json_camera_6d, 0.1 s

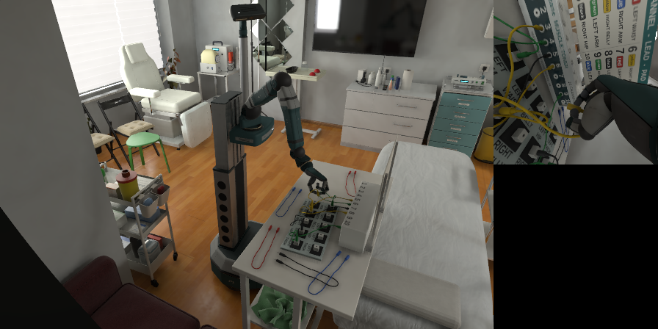R 347 151 1549, -9 99 -12, 92 4 -39, 0, tips 18 36 106, 18 57 108, 7 45 63. Base. Camera 1915, -3 -87 -49
{"arm": {"position": [0.347, 0.151, 1.549], "rotation": [0.382, 0.149, 0.912, 0.919, 0.037, -0.391], "gripper": 0.000, "thumb": [0.018, 0.036, 0.106], "index": [0.018, 0.057, 0.108], "middle": [0.007, 0.045, 0.063]}, "base": [0.000, 0.000, 0.000]}

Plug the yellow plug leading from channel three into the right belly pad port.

{"arm": {"position": [0.303, 0.179, 1.528], "rotation": [0.190, 0.316, 0.930, 0.963, 0.122, -0.239], "gripper": 0.000, "thumb": [0.019, 0.048, 0.100], "index": [0.021, 0.045, 0.101], "middle": [0.007, 0.045, 0.064]}, "base": [0.000, 0.000, 0.000]}
